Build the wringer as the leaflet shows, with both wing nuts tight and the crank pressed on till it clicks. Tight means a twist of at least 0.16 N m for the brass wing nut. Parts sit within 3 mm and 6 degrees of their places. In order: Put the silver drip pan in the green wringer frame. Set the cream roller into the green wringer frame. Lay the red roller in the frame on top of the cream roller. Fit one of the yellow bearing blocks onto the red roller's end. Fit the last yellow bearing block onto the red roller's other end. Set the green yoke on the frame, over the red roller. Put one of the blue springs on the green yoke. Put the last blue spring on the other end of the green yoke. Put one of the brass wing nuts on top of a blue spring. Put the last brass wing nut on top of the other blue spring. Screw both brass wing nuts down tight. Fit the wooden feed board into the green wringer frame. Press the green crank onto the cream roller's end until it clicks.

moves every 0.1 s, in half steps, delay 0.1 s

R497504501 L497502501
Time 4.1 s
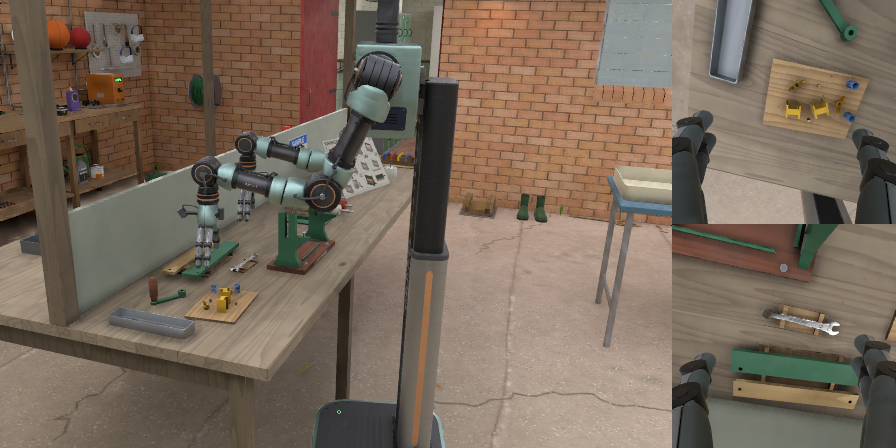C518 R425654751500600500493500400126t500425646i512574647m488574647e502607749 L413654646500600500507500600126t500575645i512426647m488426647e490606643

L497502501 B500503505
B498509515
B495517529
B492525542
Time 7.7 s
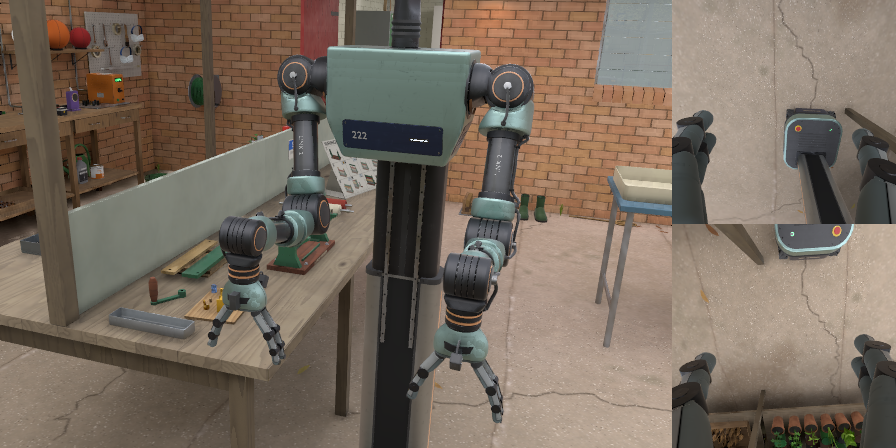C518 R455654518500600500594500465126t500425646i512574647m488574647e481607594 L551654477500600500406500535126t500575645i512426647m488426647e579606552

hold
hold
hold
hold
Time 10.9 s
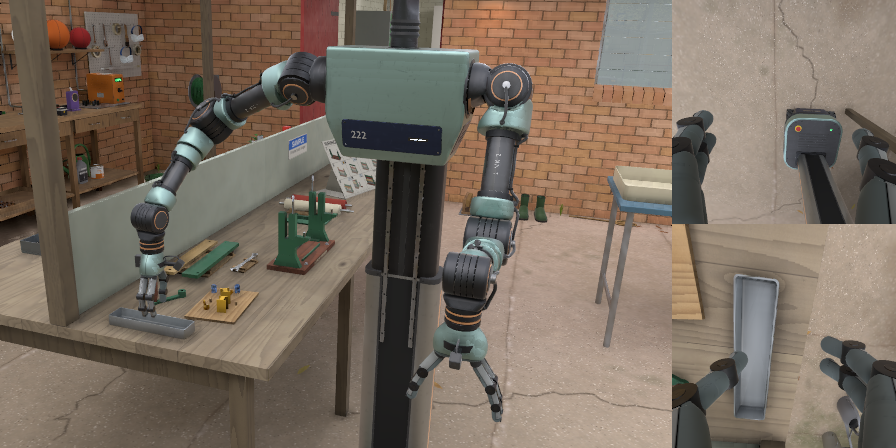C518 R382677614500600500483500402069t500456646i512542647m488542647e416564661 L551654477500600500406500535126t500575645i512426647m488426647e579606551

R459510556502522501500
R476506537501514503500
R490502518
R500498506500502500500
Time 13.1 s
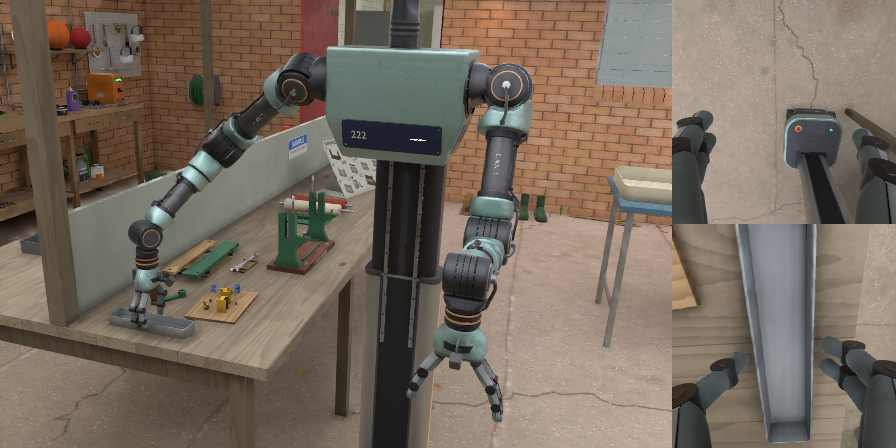C518 R375693626500600500468500405069t500456646i512542647m488542647e424579658 L551654477500600500406500535126t500575645i512426647m488426647e579606551

hold
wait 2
Rt500508500i500492500m500492500
Rt500512500i500488500m500488500
Rt500504500i500497500m500497500
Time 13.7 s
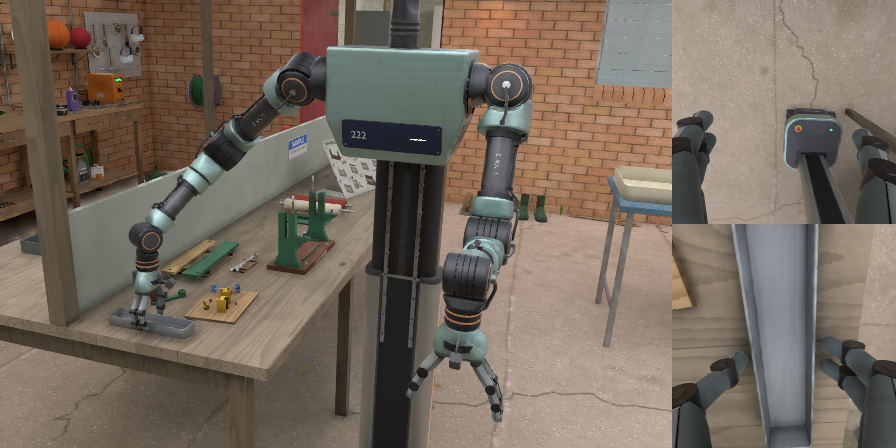C518 R375694625500600500468500405066t500458646i512541647m488541647e425581656 L551654477500600500406500535126t500575645i512426647m488426647e579606551

Rt500505499i500496500m500496500
Rt500510498i500493499m500493499
Rt500517496i500487498m500487498
hold
Rt500517496i500486497m500486497
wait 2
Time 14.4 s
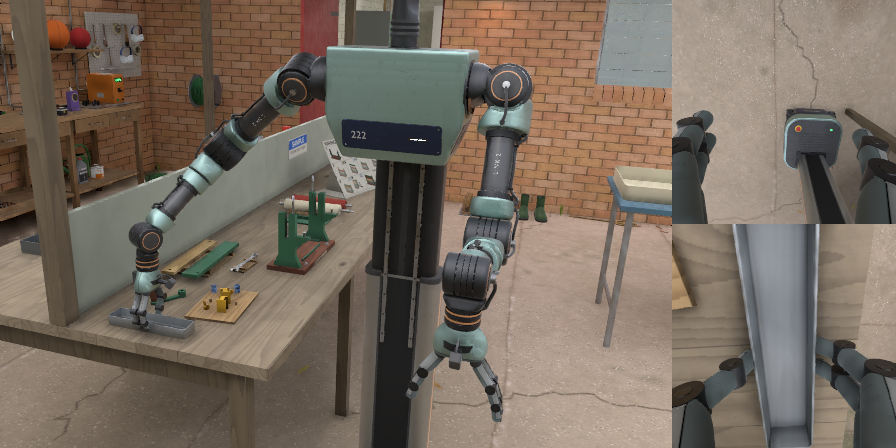C518 R375694626500600500468500405051t500466645i512534646m488534646e425581656 L551654477500600500406500535126t500575645i512426647m488426647e579606551

R504484501
R502468501
R500450494500504500500
R502438482500510500500
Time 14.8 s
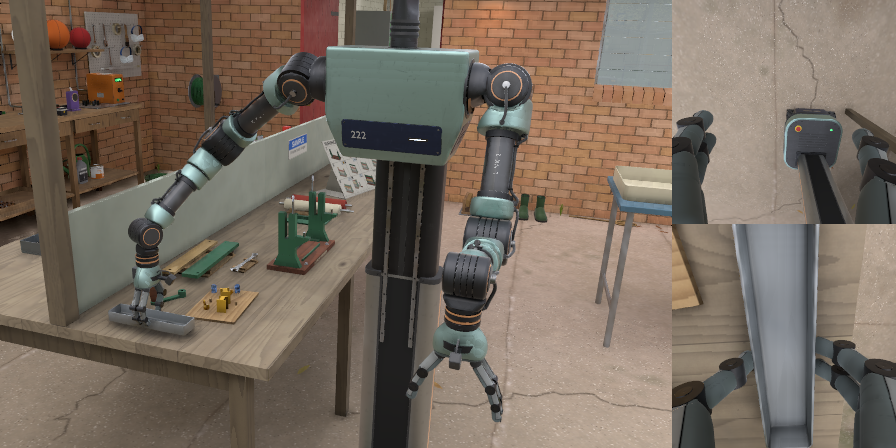C518 R375690625500600500468500405050t500466645i512534646m488534646e424578658 L551654477500600500406500535126t500575645i512426647m488426647e579606551

R504442455500524500500
R504452428500538500500
R501464408500548500500
R502472400500556500500
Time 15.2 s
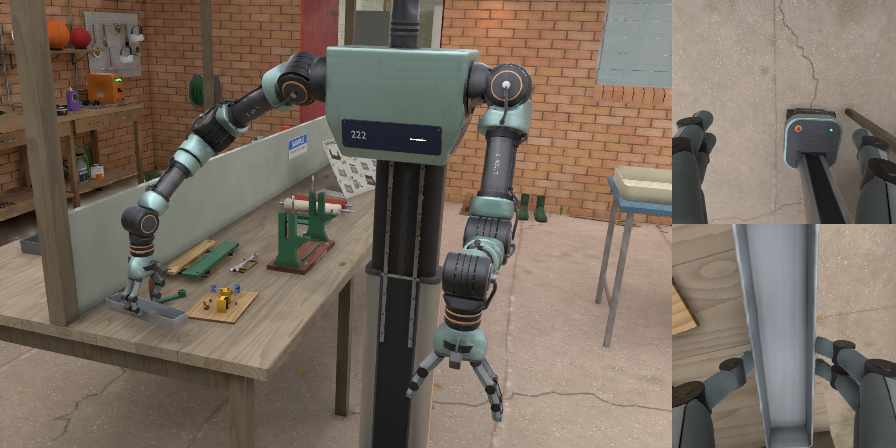C518 R375679613499600500448500414050t500466645i512534646m488534646e418569659 L551654477500600500406500535126t500575645i512426647m488426647e579606551

R504480399498562499500
R504486399498564499500
R504490394500566500500
R505494397500566500500
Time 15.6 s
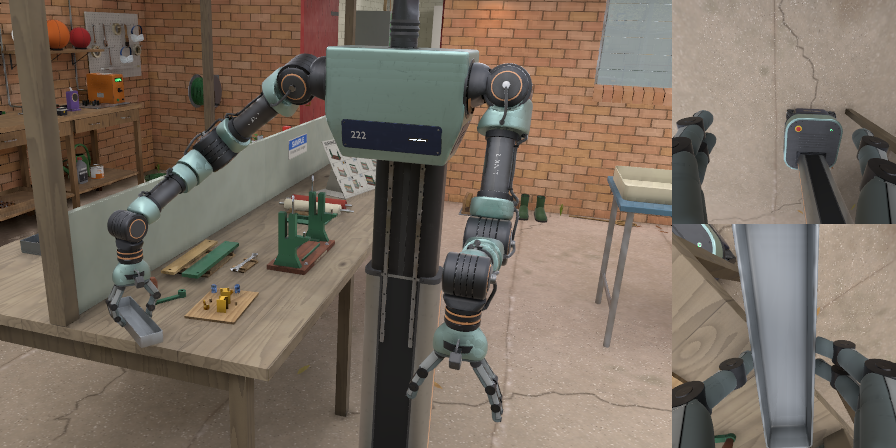C518 R375676591500600500415500447050t500466645i512534646m488534646e420580649 L551654477500600500406500535126t500575645i512426647m488426647e579606551

R504496399499566502500
R504498407499560502500
R503498430500544500500
R504498459500528500500
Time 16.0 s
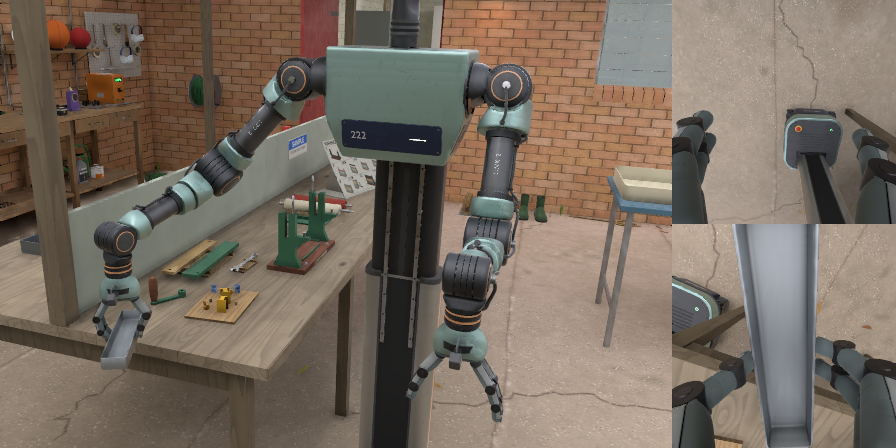C518 R376676569500600500400500491050t500466645i512534646m488534646e424591629 L551654477500600500406500535126t500575645i512426647m488426647e579606551

R503496482
R503496499499504502500
R501496503
hold
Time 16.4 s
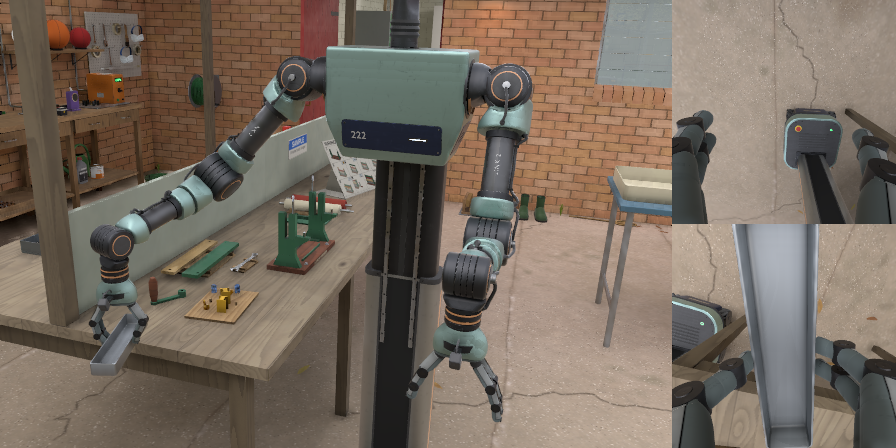C518 R376676566500600500400500500050t500466645i512534646m488534646e425593623 L551654477500600500406500535126t500575645i512426647m488426647e579606551

hold
R504488501e501492498 L503492499e499492497
R504480501e501484498 L504482501e499482497
R501478503e499482496 L503480503e499480497
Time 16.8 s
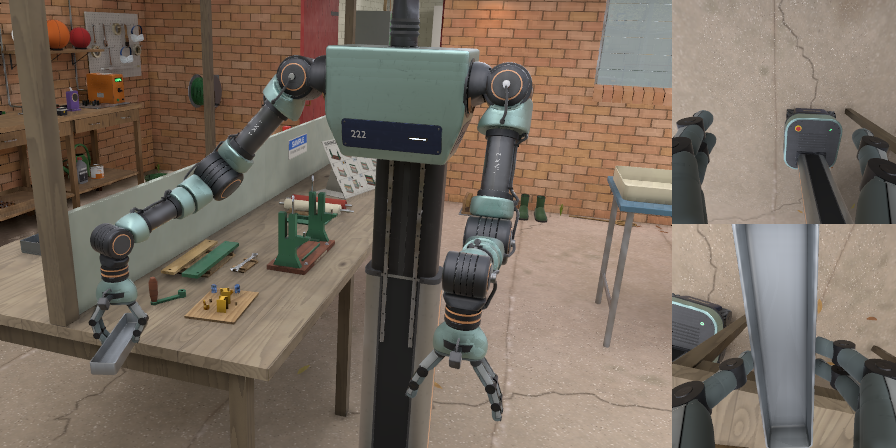C518 R376675565500600500400500500050t500466645i512534646m488534646e426592623 L551653477500600500406500535126t500575645i512426647m488426647e579606551

R503486503 L503488503
hold
hold
hold
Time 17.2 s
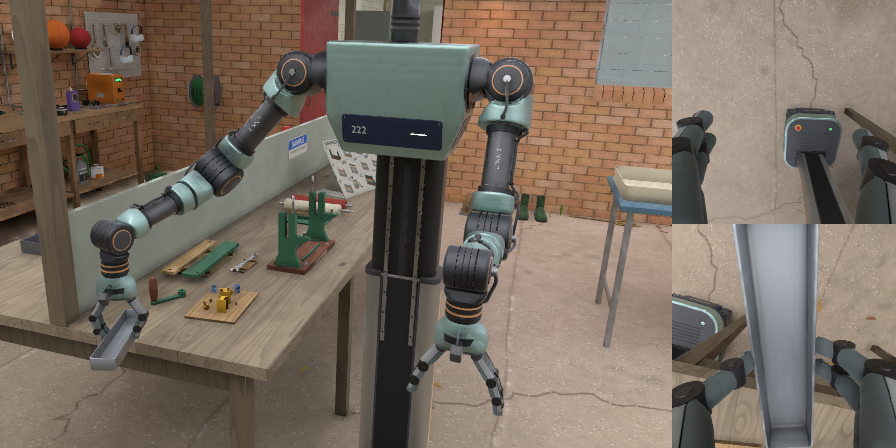C518 R376673566500600500400500500050t500466645i512534646m488534646e426590624 L551651477500600500406500535126t500575645i512426647m488426647e579603551

R502496501
hold
B495500499
B486499497
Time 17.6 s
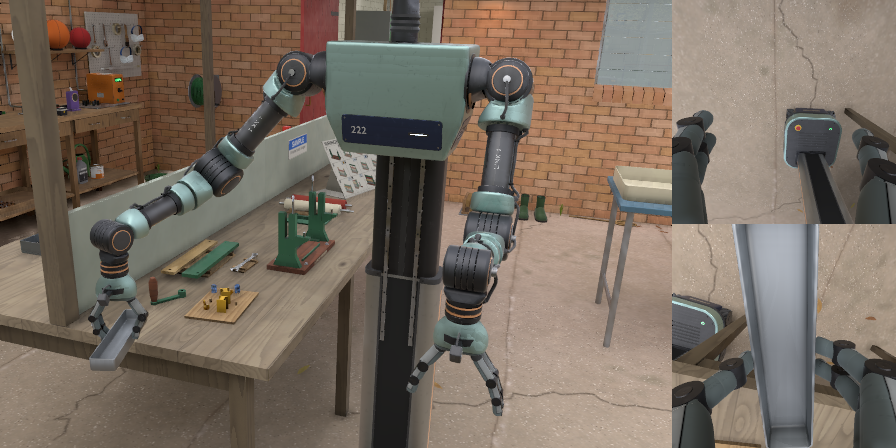C518 R376673566500600500400500500050t500466645i512534646m488534646e425590623 L551651477500600500406500535126t500575645i512426647m488426647e579603551

B476499495
B467498493
B459498491
B451498489
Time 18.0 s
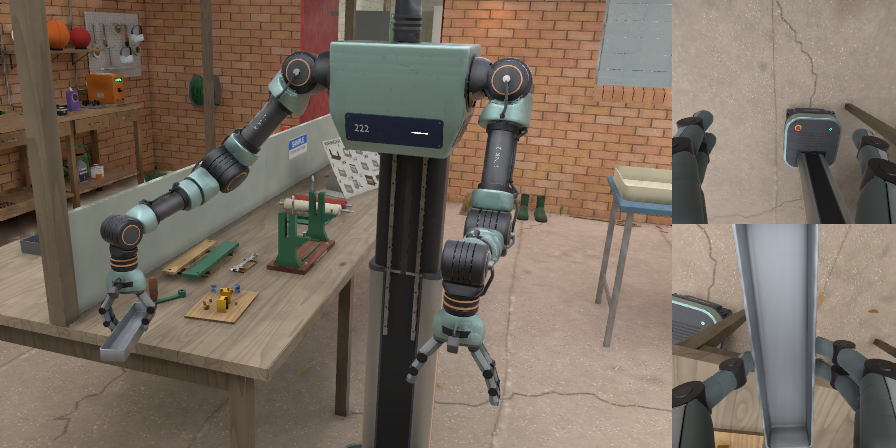C518 R378673576500600501400500501050t500466645i512534646m488534646e428590635 L552651485500600500407500537126t500575645i512426647m488426647e581603560

B445498487
L503500499 B439498486
B437498486
B434497485
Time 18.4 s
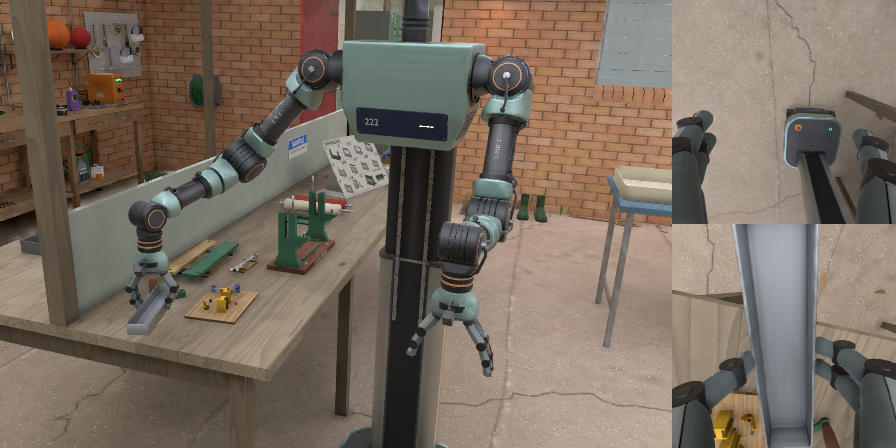C518 R385673610500600500400500506050t500466645i512534646m488534646e437590661 L555651511500600500409500541126t500575645i512426647m488426647e586603581

B433497485
B432497485
B434498485
B436498485
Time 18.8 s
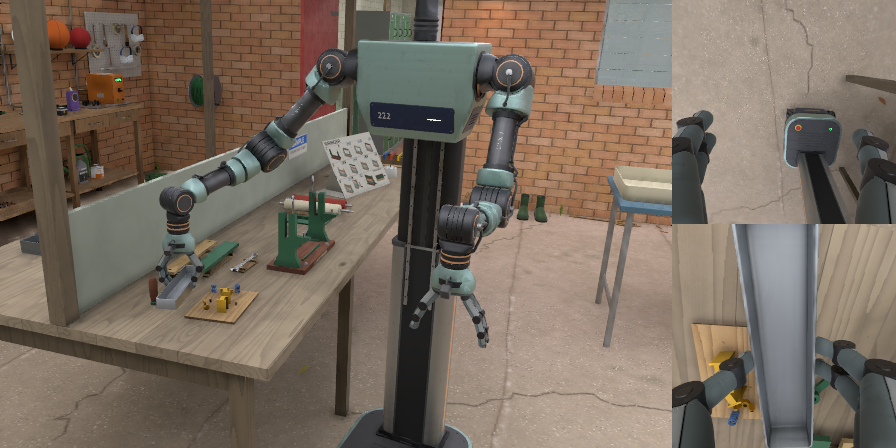C518 R394673645500600500401500510050t500466645i512534646m488534646e448590693 L559651539500600500411500545126t500575645i512426647m488426647e594603606

B442498487
B447497488
B454498490
B461498491
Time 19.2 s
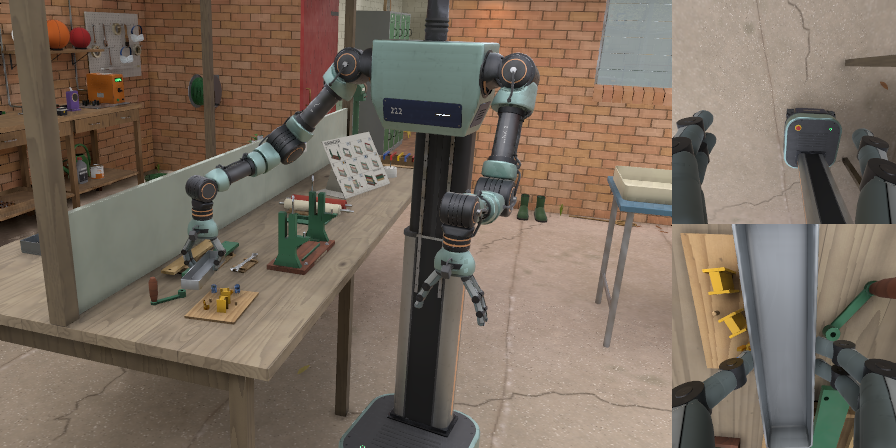C518 R403673672500600500401500514050t500466645i512534646m488534646e460590722 L564651560500600500412500548126t500575645i512426647m488426647e601603629

B469499493
B478499495
B489499497
B495499499
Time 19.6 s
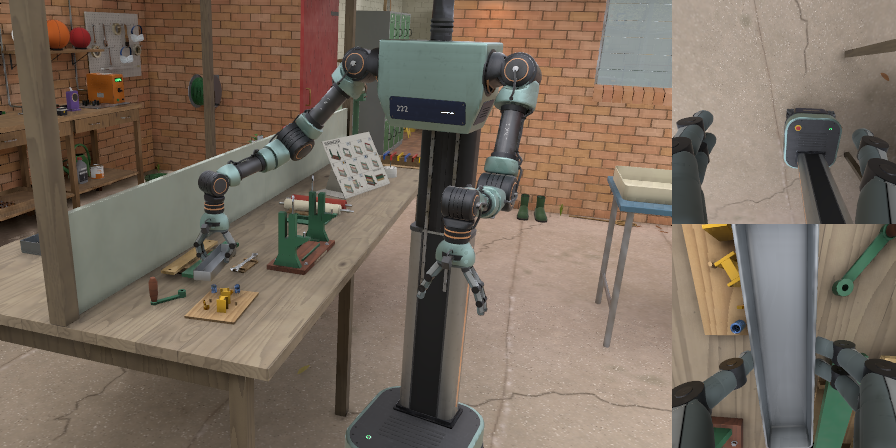C518 R409673689500600500401500516050t500466645i512534646m488534646e467590737 L567651574500600500413500550126t500575645i512426647m488426647e606603641

B493498499
B484497497
B474495494
B465493492
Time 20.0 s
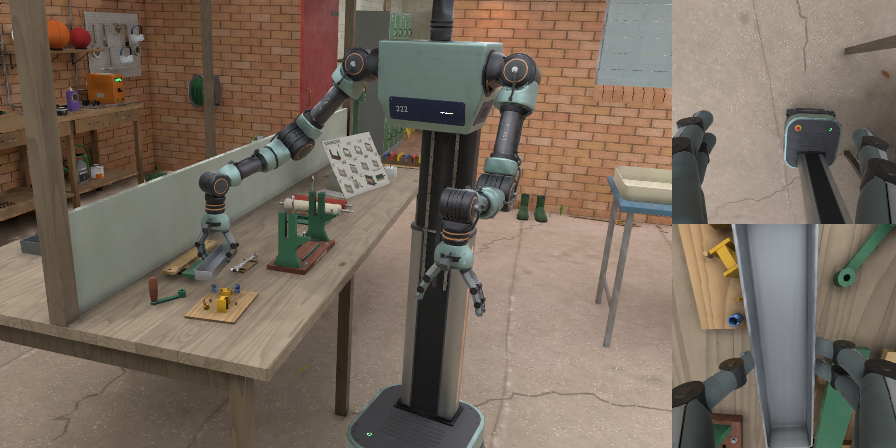C518 R409674693500600501401500517050t500466645i512534646m488534646e468590742 L567652576500600501414500551126t500575645i512426647m488426647e607603645

B457491491
B449489489
B443488488
B440488487
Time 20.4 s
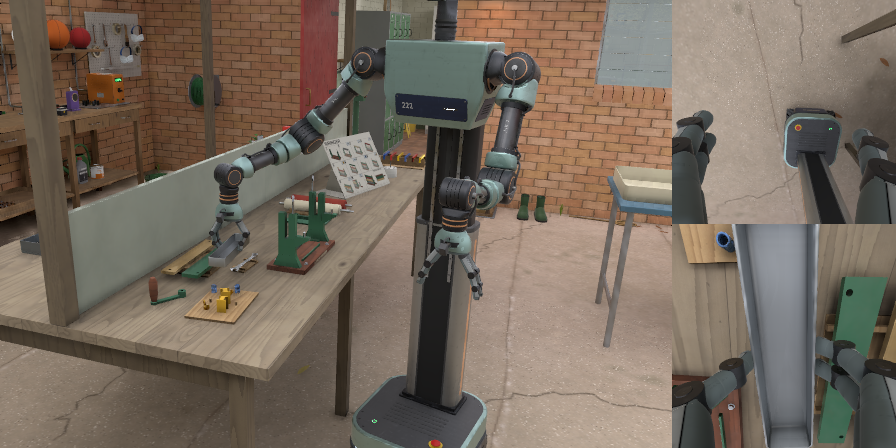C518 R415673716500600500402500519050t500466645i512534646m488534646e475590763 L570651595500600500415500553126t500575645i512426647m488426647e611603662

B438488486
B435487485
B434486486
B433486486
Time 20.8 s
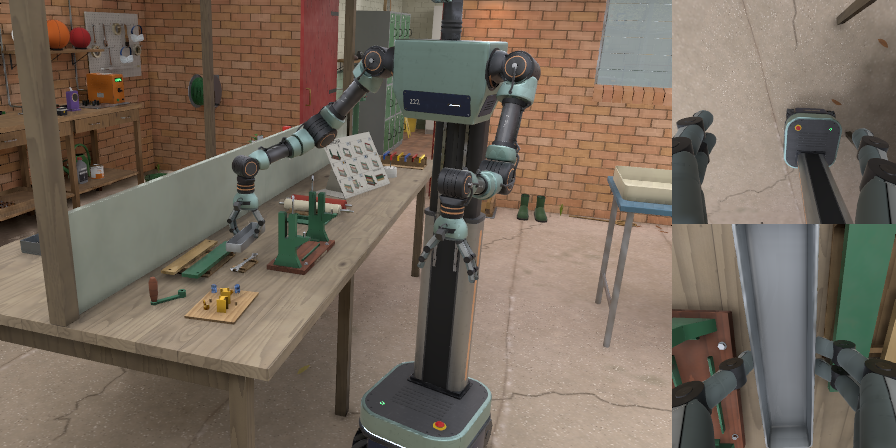C518 R425673753500600500403500524050t500466645i512534646m488534646e486590794 L574651625500600500418500557126t500575645i512426647m488426647e618603687

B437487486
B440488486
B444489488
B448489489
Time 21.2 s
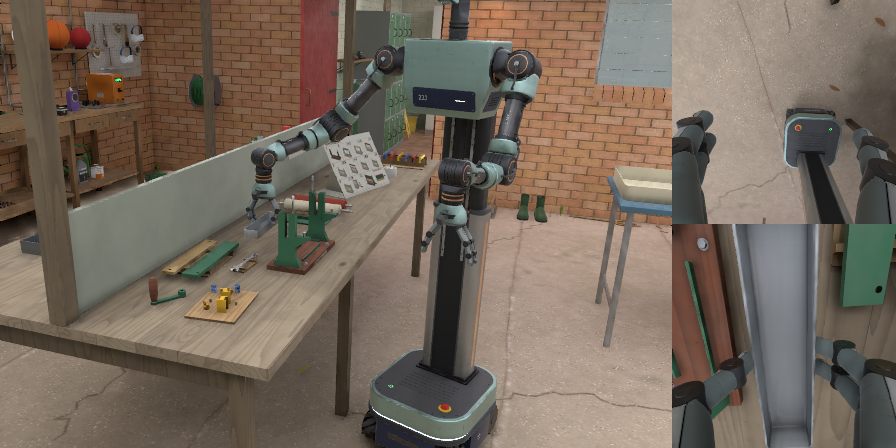C518 R435673784500600500404500528050t500466645i512534646m488534646e499590825 L579651650500600500420500560126t500575645i512426647m488426647e626603713

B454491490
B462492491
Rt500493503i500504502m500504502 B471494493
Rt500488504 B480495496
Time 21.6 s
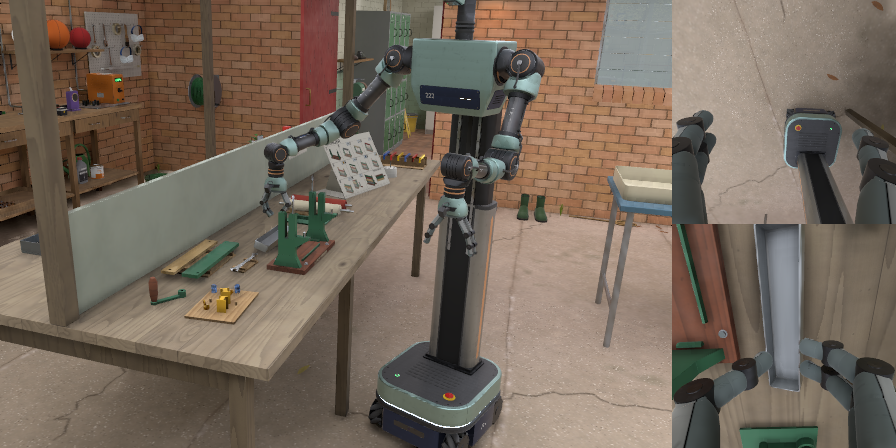C518 R444673807500600500405500531024t500481642i512522644m488522644e509590847 L583651669500600500422500562126t500575645i512426647m488426647e632603731

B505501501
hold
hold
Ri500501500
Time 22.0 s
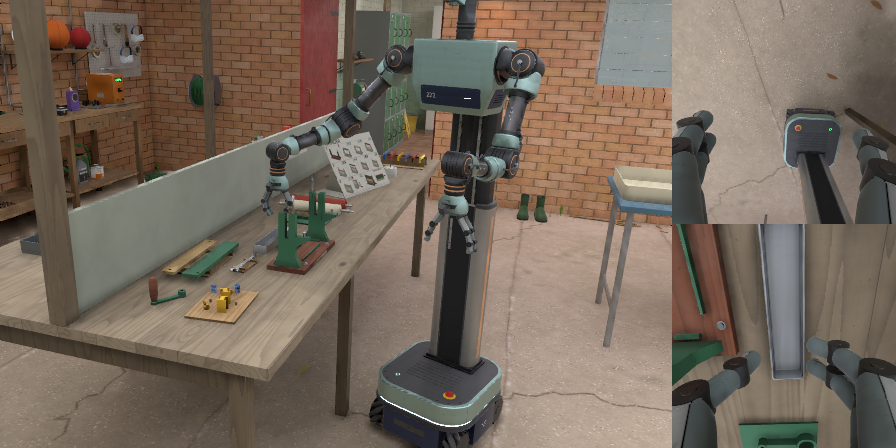C518 R444673809500600500405500531043t500469646i512529647m488529647e509590849 L583651671500600500422500563126t500575645i512426647m488426647e633603732

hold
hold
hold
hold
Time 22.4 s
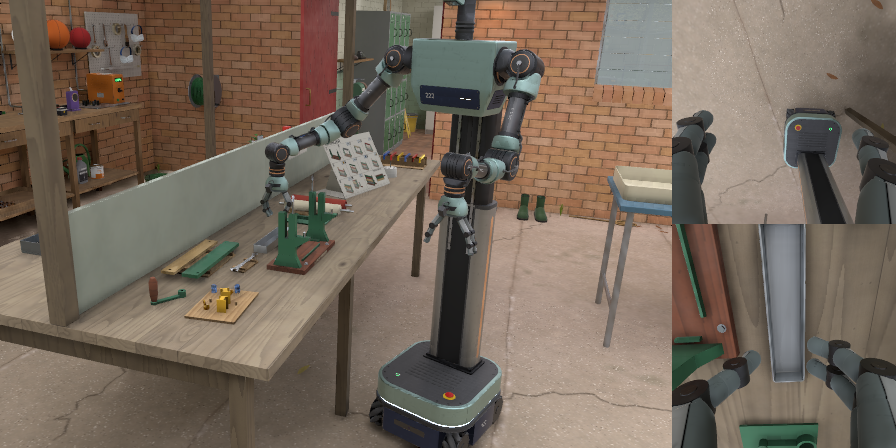C518 R445673810500600500405500531043t500469646i512530647m488529647e510590850 L584650672500600500422500563126t500575645i512426647m488426647e633603733

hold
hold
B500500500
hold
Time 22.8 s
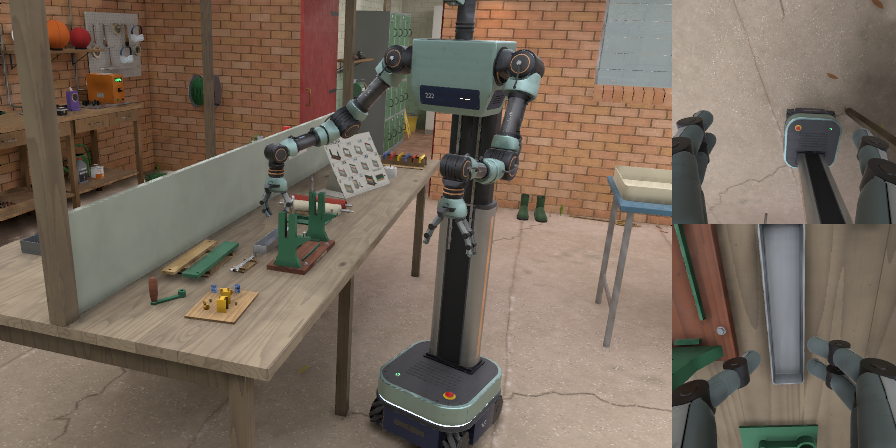C518 R444673809500600501405500531043t500469646i512530647m488529647e509590849 L583651670500600500422500563126t500575645i512426647m488426647e633603732

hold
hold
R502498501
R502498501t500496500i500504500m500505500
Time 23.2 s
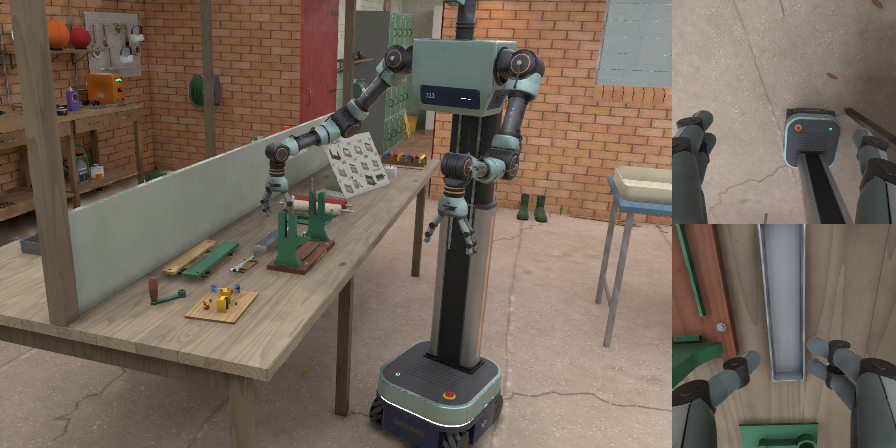C518 R445673810500600500405500531043t500469646i512530647m488529647e510590849 L584651671500600500422500563126t500575645i512426647m488426647e633603733

R505498510t500487500i500513500m500513500
R510500528500502500500i500512500
R517502553500506500500
R524504577500506500500
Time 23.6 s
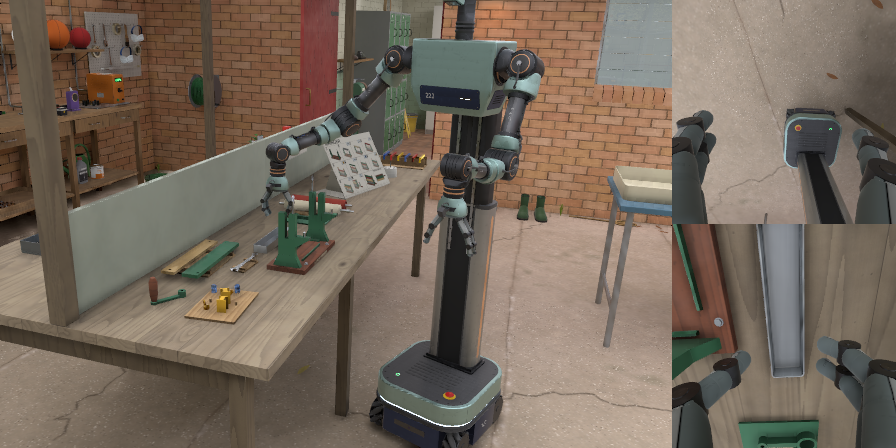C518 R446673814500600501405500532065t500458646i512540647m488540647e510589852 L583651671500600500422500563126t500575645i512426647m488426647e633603733

R527506588500506500500
R529508595498508499500
R528508592498510499500
R528508592500508500500
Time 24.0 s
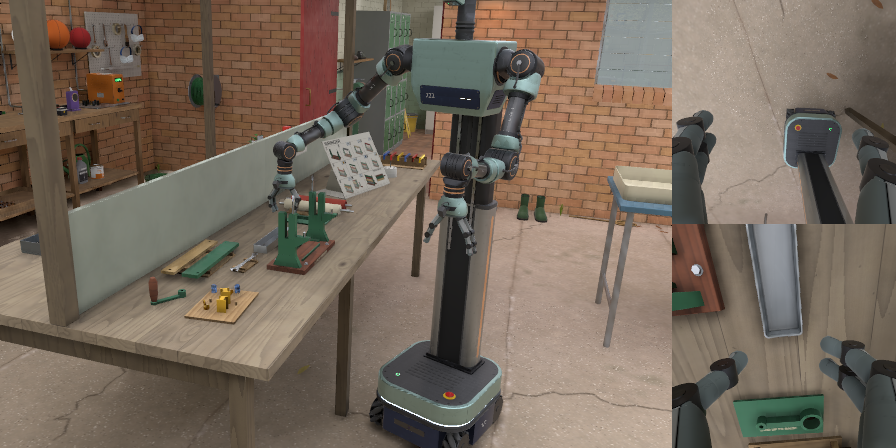C518 R451675833500600500407500538068t500456646i512542647m488542647e512583868 L584651671500600500422500563126t500575645i512426647m488426647e633603733

R529508595500508500500
R530506593500508500500
R527506588500508500500 L504498501
R524506579500506500500
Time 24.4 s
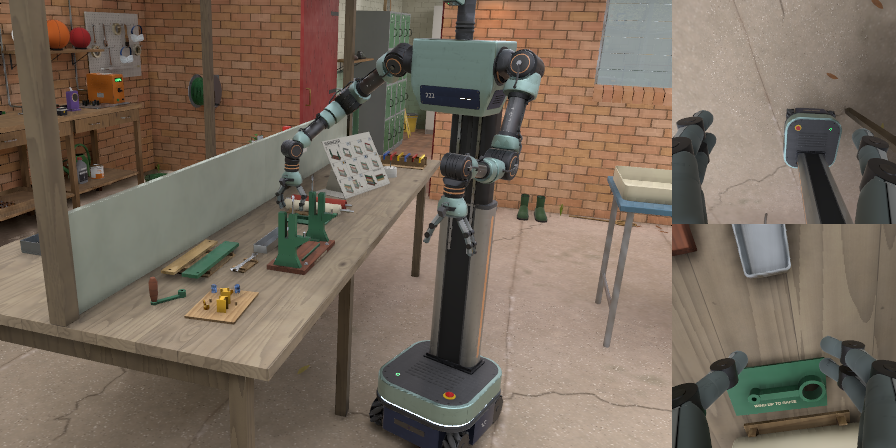C518 R456677851500600500410500543068t500456646i512542647m488542647e513572881 L583651671500600500422500563126t500575645i512426647m488426647e633603733

R519504558500504500500
R513500533500502500500
R506500514
R503498505
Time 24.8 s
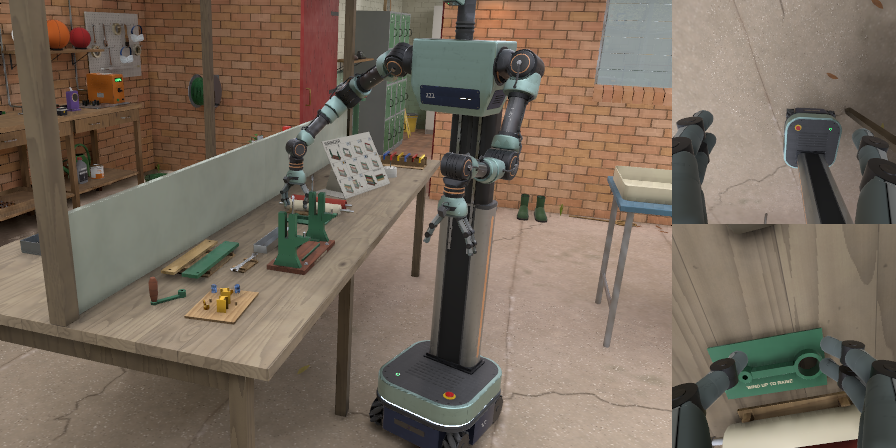C518 R460679864500600500411500546069t500456646i512542647m488542647e514566886 L584651671500600500422500563126t500575645i512426647m488426647e633603733

hold
hold
B501500501
B509503506
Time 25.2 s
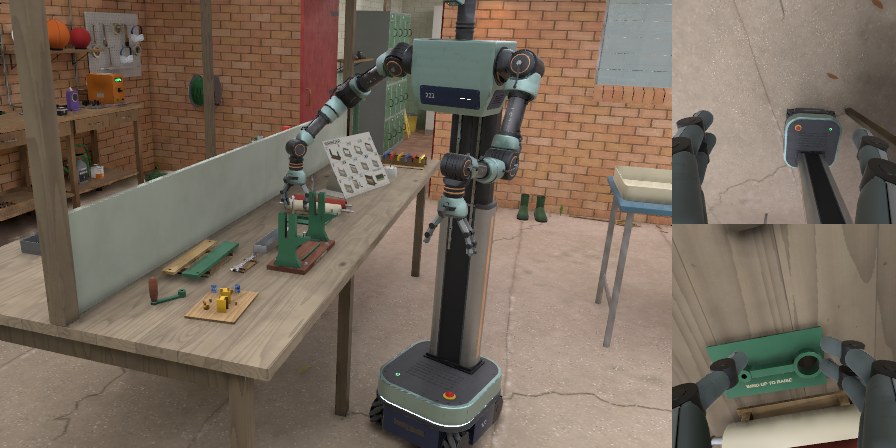C518 R460679865500600500411500546069t500456646i512542647m488542647e514566886 L584651671500600500422500563126t500575645i512426647m488426647e633603733

B523507514
B538511523
B548514529
B553517533
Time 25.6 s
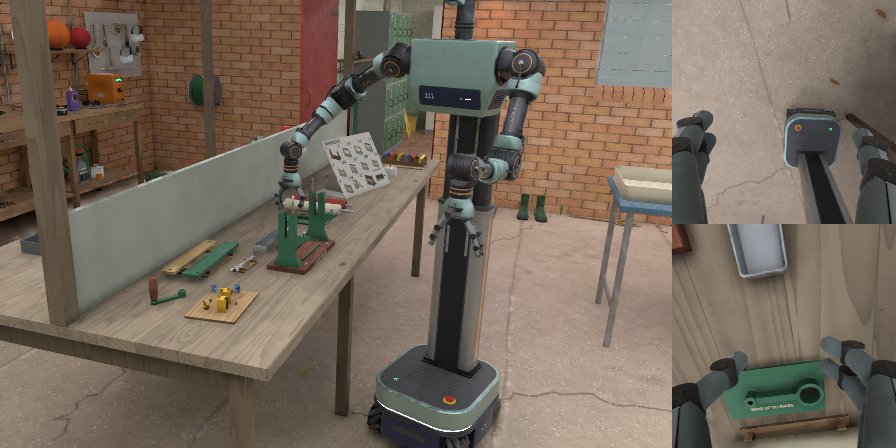C518 R453679847500600499409500541069t500456646i512542647m488542647e507566874 L587650660500600499419500558126t500575645i512426647m488426647e632603725

B552516532
B545514528
B534510522
B518506512
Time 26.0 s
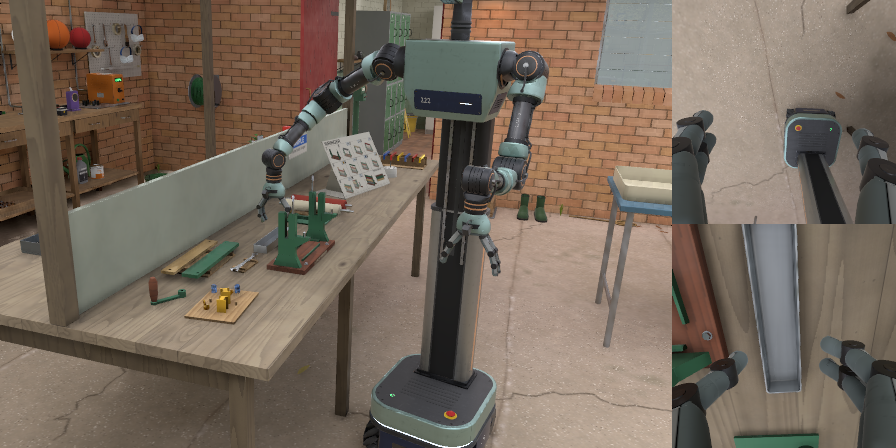C518 R441679807501600501405500532069t500456646i512542647m488542647e493566841 L592652633500600501414500551126t500575645i512426647m488426647e632603704

hold
hold
hold
hold
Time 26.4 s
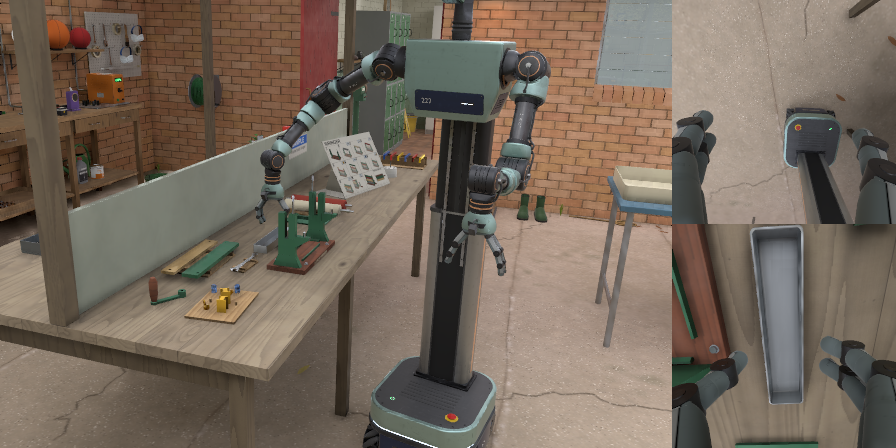C518 R441679805500600500405500531069t500456646i512542647m488542647e491565834 L594651633500600500413500550126t500575645i512426647m488426647e633604701

hold
hold
hold
hold
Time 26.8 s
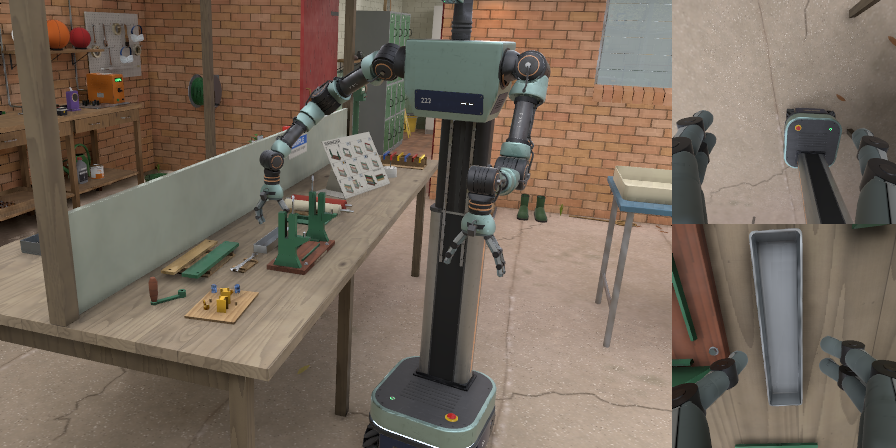C518 R441679803500600500405500531069t500456646i512542647m488542647e491566834 L593651631500600500413500550126t500575645i512426647m488426647e633603701

hold
hold
R504524501
R505550497
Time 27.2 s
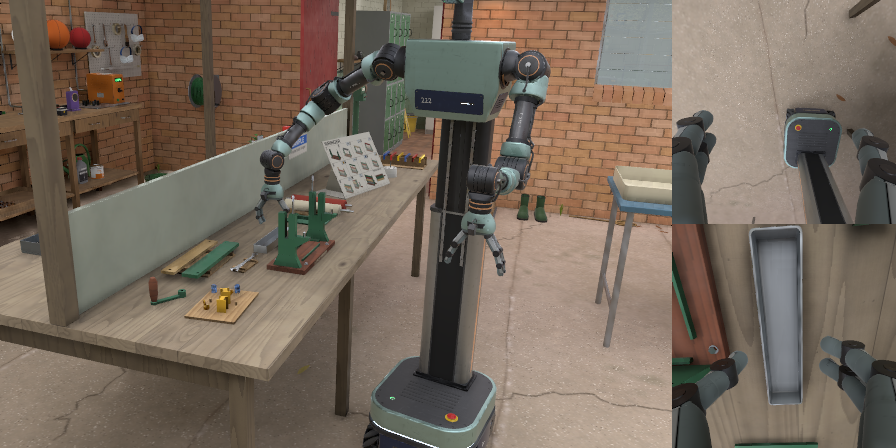C518 R441679804500600500405500531069t500456646i512542647m488542647e491566834 L594651632500600500413500550126t500575645i512426647m488426647e633603701

R506552495
R504540499499500502500
R503532503
R503524503
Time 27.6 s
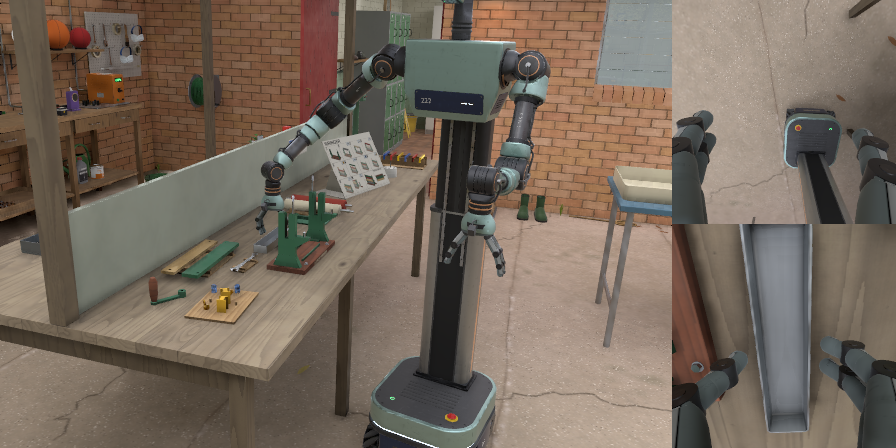C518 R441690804500600500405500531069t500456646i512542647m488542647e496578828 L593651632500600500413500550126t500575645i512426647m488426647e633603701

R504516501
R502510501
hold
R502498501
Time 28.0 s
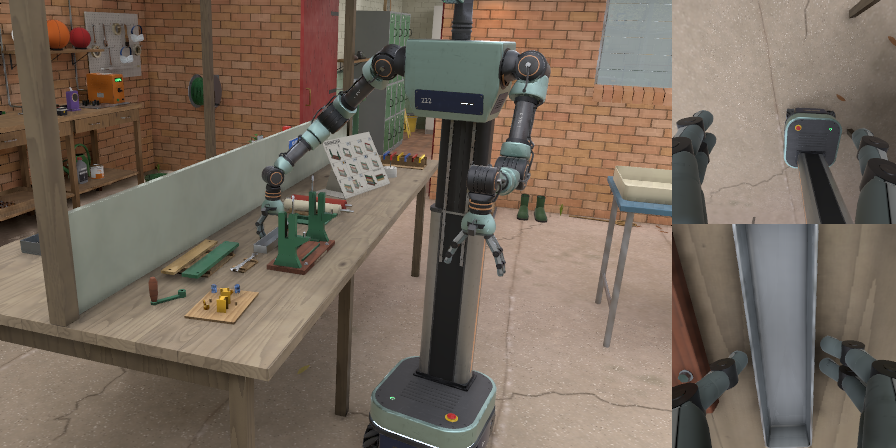C518 R442694804500600499405500531069t500456646i512542647m488542647e497582824 L594651632500600500413500550126t500575645i512426647m488426647e633603701

hold
Rt500508500i500492500m500492500
Rt500512500i500488500m500488500
Rt500511500
Rt500505499i500496499m500496499
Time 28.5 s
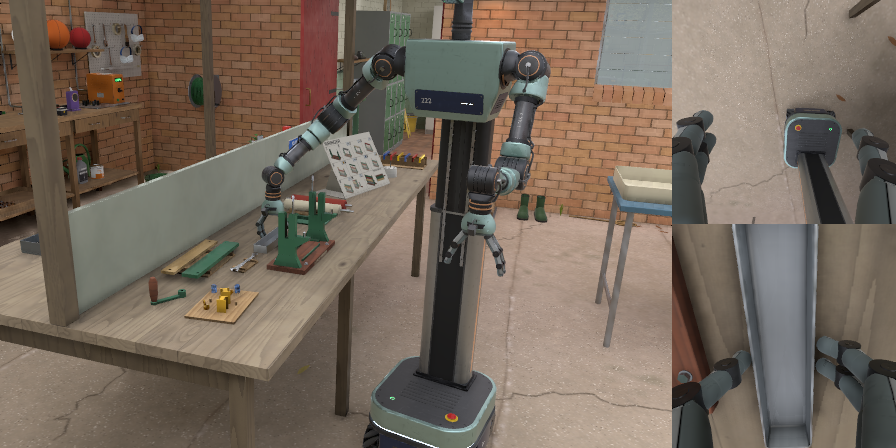C518 R441694804500600500405500531057t500462646i512536647m488536647e497582824 L593651632500600500413500550126t500575645i512426647m488426647e633603701

Rt500509498i500494499m500494499
Rt500515496i500489498m500489498
Rt500516496i500488498m500488498
Rt500518496i500486497m500486497
hold
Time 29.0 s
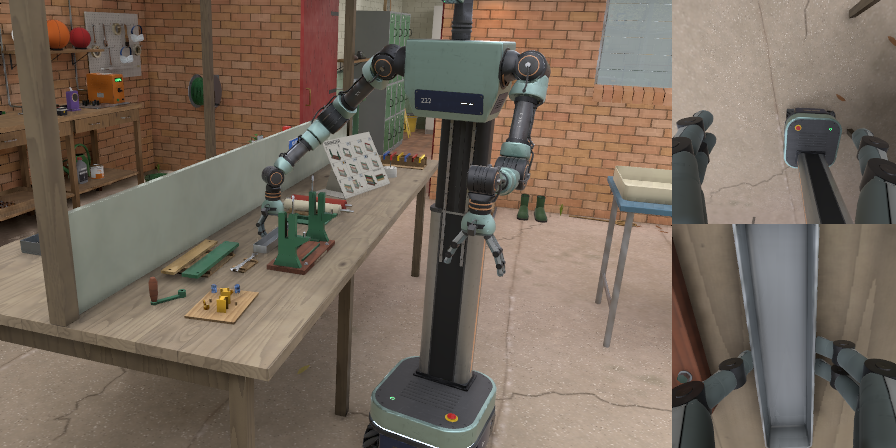C518 R441694804500600500405500531050t500466645i512534646m488534647e497582824 L593651632500600500413500550126t500575645i512426647m488426647e633603701

Rt500517496
Rm500486497
R502490501
R502476501
R503456499
R506438495500496500500
R522432477503486497500
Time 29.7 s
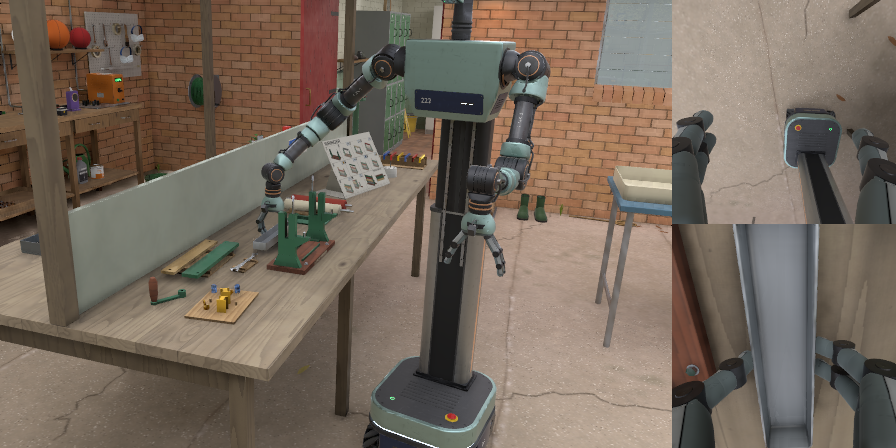C518 R441690804500600500405500531050t500466645i512534646m488533646e496578828 L593651632500600500413500550126t500575645i512426647m488426647e633603701

R545436451508470494500
R561448433510456495500
R571458428511446499500
R578466426508444502500
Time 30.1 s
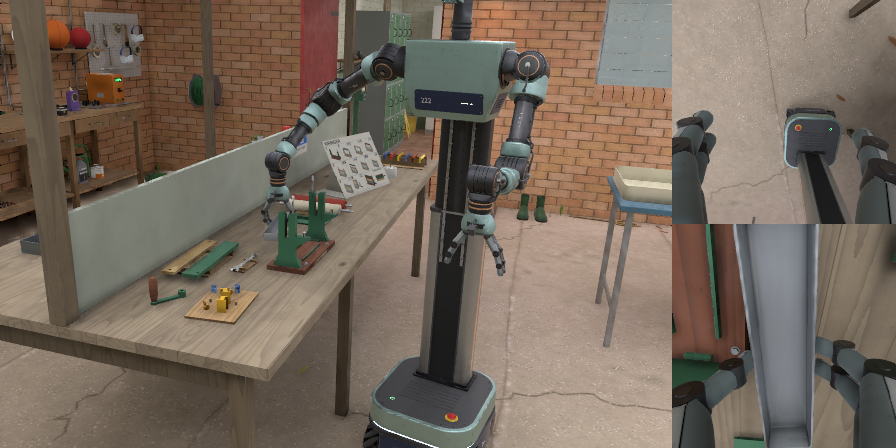C518 R449677795502600505401501511050t500466645i512533646m488533646e492567834 L593651632500600500413500550126t500575645i512426647m488426647e633603701

R580476426504444508500
R582486425499452510500
R581494429494472513500
R587498431491492510500
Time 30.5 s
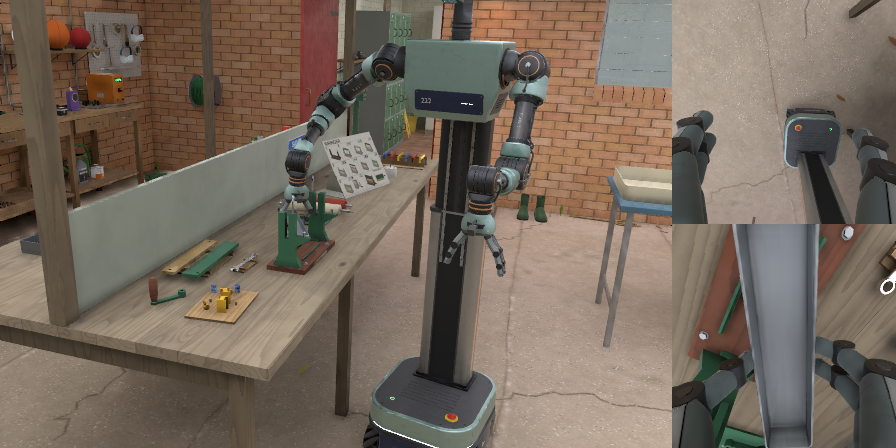C518 R466672779494599508404496471050t500466645i512533646m488533646e498572836 L593651632500600500413500550126t500575645i512426647m488426647e633603701

R591500438490514505500
R593502449489534501500
R597504459489550495500
R596502469491560489500
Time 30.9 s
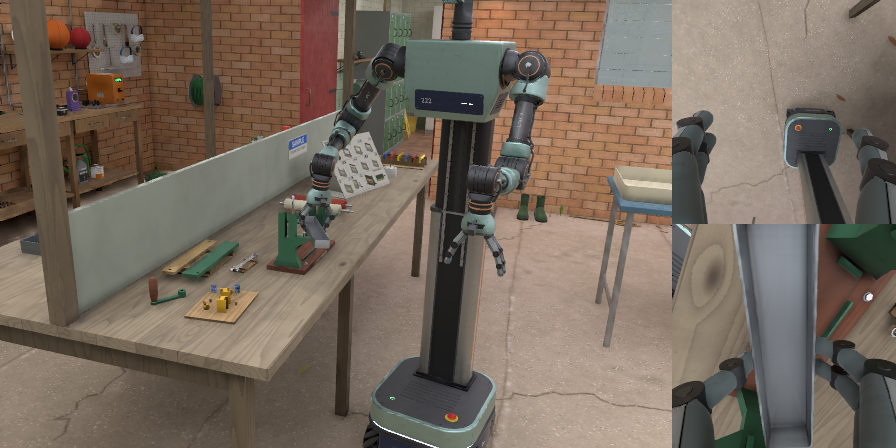C518 R485673765489599502403490479050t500466645i512533646m488533646e517587834 L594651632500600500413500550126t500575645i512426647m488426647e632603701

R591500478494564486500
R566504489495552488500 L502498501
R530512499499536491500
R498516506500518494500
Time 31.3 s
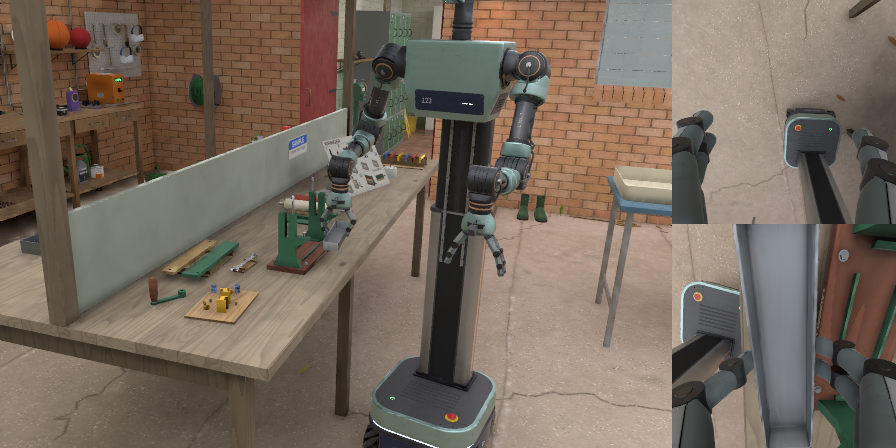C518 R504674759498600500403498523050t500466645i512533646m488533646e533594831 L594651632500600500413500550126t500575645i512426647m488426647e632603701

R483514507499508497500
R483508507
hold
hold
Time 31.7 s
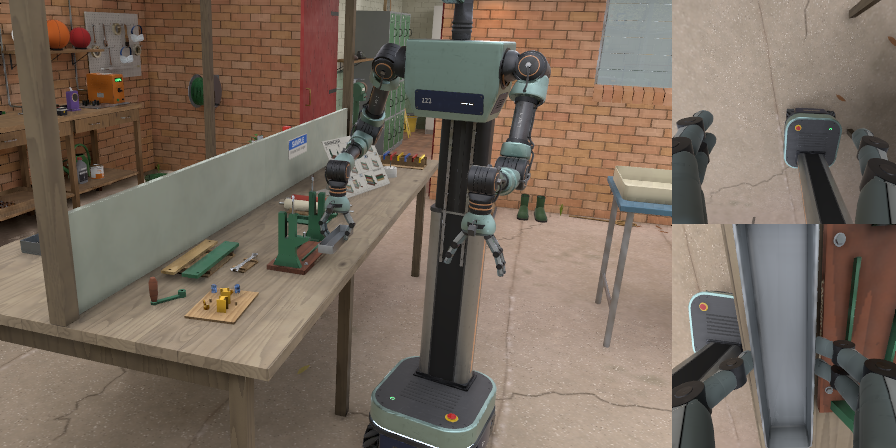C518 R501677760500600500405500532050t500466645i512533646m488533646e531594831 L593651632500600500413500550126t500575645i512426647m488426647e632603700

hold
hold
R495498503
R484500505
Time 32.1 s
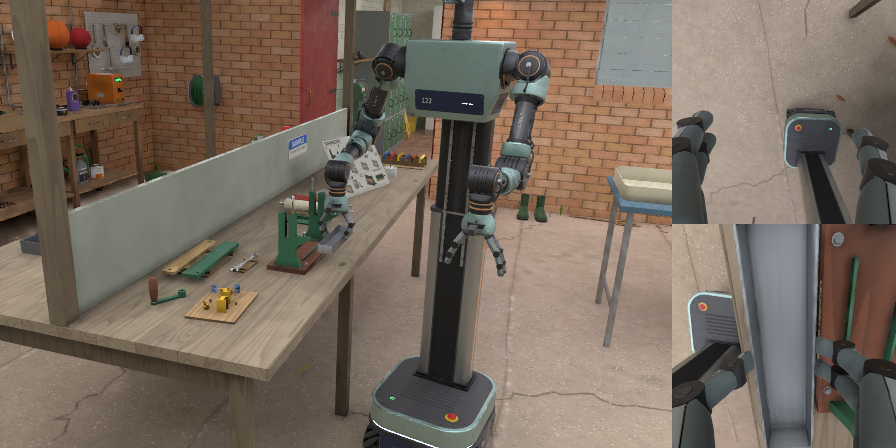C518 R501677761500600500405500532050t500466645i512533646m488533646e530594831 L594651632500600500413500550126t500575645i512426647m488426647e632603700

R467504513501500503500
R450506518
R441506521
R434508523499498502500
